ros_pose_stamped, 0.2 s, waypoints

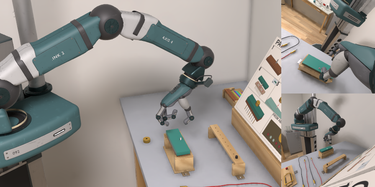R 250 478 130, 20 -8 -98, -58 -81 -5, 31, tips 16 14 112, 16 76 108, 6 44 74. Base. Camera 1064 -379 837, -67 59 -44, 68 73 -6
pose: {position: {x: 0.2498, y: 0.4784, z: 0.1300}, orientation: {x: 0.946, y: -0.305, z: 0.109, w: 0.009}}
gripper: {position: 0.0312}
thumb: {thumb_x: 0.0160, thumb_y: 0.0137, thumb_z: 0.1118}
index: {index_x: 0.0164, index_y: 0.0760, index_z: 0.1080}
middle: {middle_x: 0.0064, middle_y: 0.0439, middle_z: 0.0740}
base: {forward: 0.0000, left: 0.0000, turn_left: 0.000}

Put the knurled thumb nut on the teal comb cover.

pose: {position: {x: 0.2392, y: 0.4782, z: 0.1351}, orientation: {x: 0.922, y: -0.356, z: 0.152, w: -0.022}}
gripper: {position: 0.0250}
thumb: {thumb_x: 0.0160, thumb_y: 0.0177, thumb_z: 0.1068}
index: {index_x: 0.0164, index_y: 0.0720, index_z: 0.1080}
middle: {middle_x: 0.0064, middle_y: 0.0436, middle_z: 0.0738}
base: {forward: -0.0002, left: 0.0000, turn_left: 0.000}
